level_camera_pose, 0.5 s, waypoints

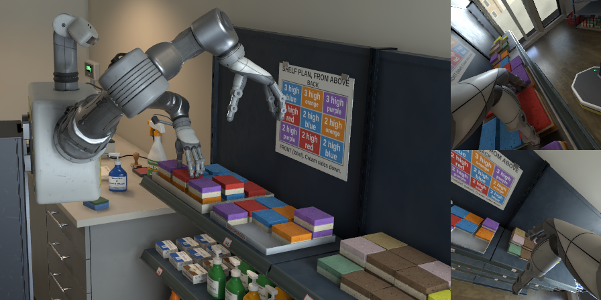R 75 316 1584, 0 100 0, 95 0 30, 104, tips 9 -10 133, 25 112 135, 7 113 135, -11 113 131. L -120 645 2228, 0 100 0, -50 0 87, 104, tips 8 12 132, 25 -115 134, 6 -114 134, -12 -115 131. Base. Camera 733, 1 25 97, 100 -3 0
R519579646500600500595500530104t500500500i500500500m500500500r500500500 L470661807500600500450500587104t500500500i500500500m500500500r500500500 B500500500

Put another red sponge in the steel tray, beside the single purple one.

L470667807500600500450500587093t500498500i500501500m500505501r500506501
